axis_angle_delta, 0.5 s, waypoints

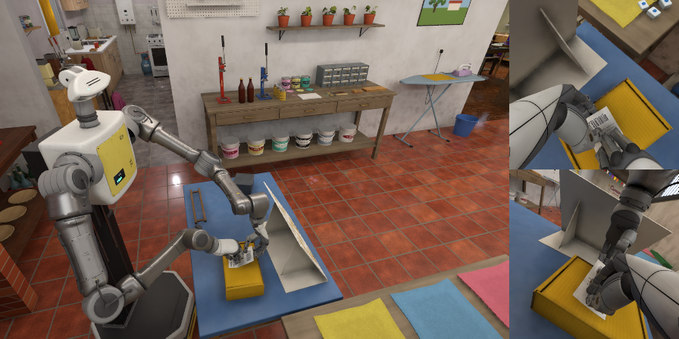R 562 -117 867, 8 17 -98, 95 27 12, 1, tips 17 43 133, 25 61 136, 7 59 135, -11 62 131. L 628 -110 896, -61 -23 -76, -77 -7 64, 21, tips 17 -38 131, 25 -75 134, 7 -76 135, -11 -70 132. Base. Camera 696 -909 1821, -4 84 -54, 100 5 0

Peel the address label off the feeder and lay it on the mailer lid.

right position: 0.0 0.0 -0.4; rotation: 0.11 0.98 -0.13 0.4; gripper: 1.5; thumb: -0.2 -1.0 0.3; index: 0.0 0.1 -0.1; middle: 0.0 0.6 0.1
left position: 0.0 0.0 0.2; rotation: -0.20 -0.25 -0.95 0.1; gripper: 5.8; thumb: -0.6 3.6 0.3; index: 0.0 -0.1 0.1; middle: 0.0 0.0 0.1; ring: 0.0 -0.6 0.0
